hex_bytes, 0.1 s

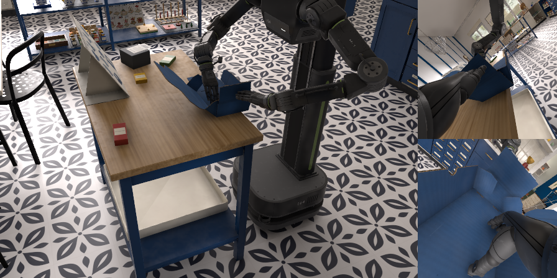R 21 858 1506, 0 100 -3, 31 -3 -95, 81, tips 13 -9 103, 17 89 104, 4 89 105, -11 90 102, -23 88 85. L 179 809 1314, -27 91 31, 60 41 -69, 25, tips 46 -87 63, 22 -121 81, 4 -129 86, -15 -120 84, -34 -104 71. Base. Camera 1651, 0 59 81, 100 0 0

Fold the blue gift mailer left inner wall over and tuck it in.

7FC7FA803800800800207800800800800800800800800800800800800800800800800800800800800800B058008008008008008008047F47EA800800800800800800800800800
